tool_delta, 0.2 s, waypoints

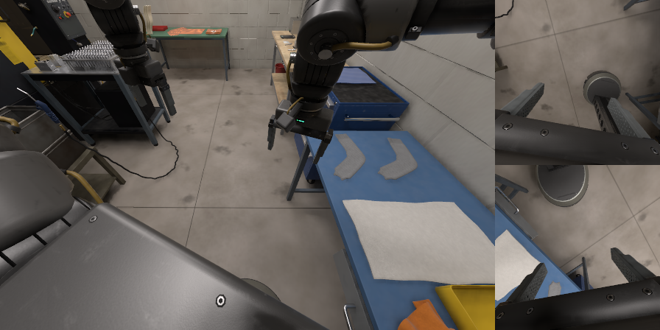R 119 299 311, 0 100 0, -91 0 42, 110. L -272 254 458, 0 100 0, 91 0 -43, 110. Base. Head 25 49. Camera 1515, 0 75 66, 100 0 0

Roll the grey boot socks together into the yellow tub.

R499498500500500500500 L501502500500500500500 B505500501
